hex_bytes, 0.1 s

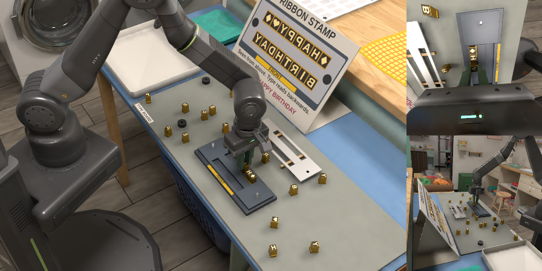R 101 1004 860, 0 100 0, -85 -1 -53, 15. Base. Camera 1072, -1 72 69, 100 1 0

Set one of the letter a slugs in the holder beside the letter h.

8097FF80E800800800FF9800800800
